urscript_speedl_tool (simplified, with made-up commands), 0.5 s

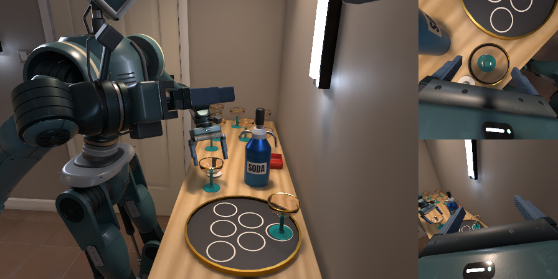R -13 108 436, 81 7 58, 57 -28 -77, 110. L 2 471 979, 19 90 -39, -91 0 -43, 110. Base. Camera 588, 0 37 93, 100 1 0

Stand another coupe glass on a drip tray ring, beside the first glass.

right: speedl(in_tool([0.000, 0.000, 0.000, 0.00, 0.00, 0.00]), a=5)
right: rq_move(0)
left: speedl(in_tool([-0.001, 0.004, 0.062, 0.00, 0.00, -0.02]), a=5)
left: rq_move(19)
set_base([0.000, 0.000, 0.000])
